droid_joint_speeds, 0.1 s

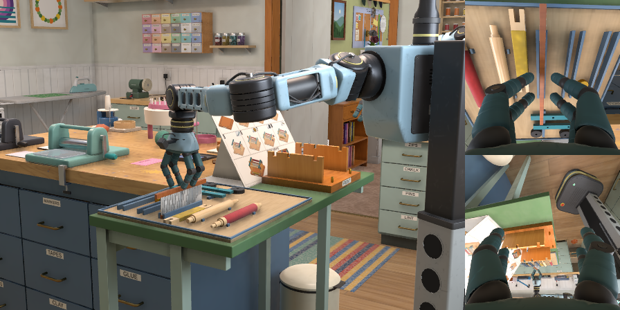R joints -59 135 43 73 -32 77 -9, 521 -260 189, -14 46 -88, -95 -30 0, 112, tips 19 -66 131, 19 66 131, -19 66 131, -19 -66 131. L joints 117 106 -120 103 -99 86 29, 341 542 88, 3 1 -100, 87 49 3, 24, tips 19 20 131, 19 -20 131, -19 -21 131, -19 21 131. Torso joints 734. Base. Camera -1029 1111 435, 87 -46 -18, -46 -89 0

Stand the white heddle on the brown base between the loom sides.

[0.00, 0.00, 0.00, 0.00, 0.00, 0.00, 0.00, 0.00, 0.000, 0.000, 0.000, 0.000, 0.000, 0.000, 0.000, 0.000, 0.000, 0.000, 0.000, 0.000, -0.04, 0.00, -0.04, 0.00, -0.01, -0.08, 0.01, 0.86, 0.000, -0.026, 0.000, 0.000, 0.026, 0.000, 0.000, 0.026, 0.000, 0.000, -0.024, 0.000, 0.000, 0.000, 0.000, 0.00]
